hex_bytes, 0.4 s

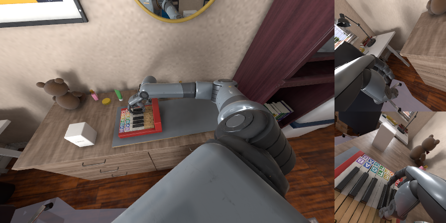R -204 569 447, 0 100 0, -100 0 -4, 40, tips 17 8 124, 27 84 125, 6 45 64, -14 42 57. L -625 469 -72, -1 100 2, 89 2 -45, 23, tips 17 -27 124, 25 -67 125, 6 -67 125, -14 -68 121. Base. Head -38 52. Camera 649, -2 79 61, 100 2 0

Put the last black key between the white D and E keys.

7FF7F68357A88137F5BEF800800800800800800800800800800800800800800800800800800C16800800800800800800800800800800800800800800800800800
